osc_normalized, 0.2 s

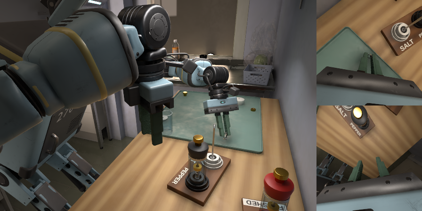R 472 -254 1040, 0 0 -100, 65 -76 0, 39. L 652 59 865, 19 -47 -86, -93 -37 0, 11. Base. Camera 579 -619 1272, -22 89 -41, 98 21 -5

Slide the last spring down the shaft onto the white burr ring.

[0.000, 0.000, 0.000, 0.000, 0.000, 0.000, 0.28, -0.014, -0.028, 0.163, -0.002, 0.001, 0.011, 0.85, 0.000, 0.000, 0.000]
